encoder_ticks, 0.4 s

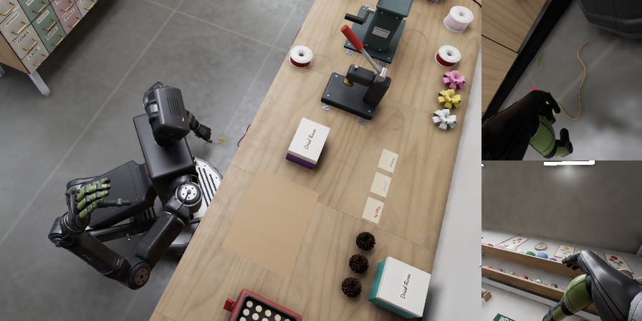R joints 84 140 34 89 118 -66 17, -138 -315 1195, 97 -16 19, -17 12 98, 96, tips 15 -12 123, 21 106 124, 4 106 125, -13 107 122, -28 104 102. L joints 6 48 -68 59 40 3 -12, 255 389 62, 3 29 -96, -71 68 18, 19, tips 17 -24 107, 17 -73 108, 6 -43 74, -10 -41 66, -21 -39 60. Torso joints 6. Camera -4 -720 2062, 19 40 -90, 93 -35 4
3007,3635,2435,3056,3388,1299,2247,96,15,-12,123,21,106,124,4,106,125,-13,107,122,-28,104,102,2113,2591,1273,2720,2502,2079,1913,19,17,-24,107,17,-73,108,6,-43,74,-10,-41,66,-21,-39,60,6

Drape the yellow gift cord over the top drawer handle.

3007,3635,2435,3056,3388,1299,2247,96,15,-12,123,21,106,124,4,106,125,-13,107,122,-28,104,102,1971,2506,1562,2737,2496,2024,1891,11,17,-26,107,18,-63,108,6,-43,74,-10,-41,66,-21,-39,60,6
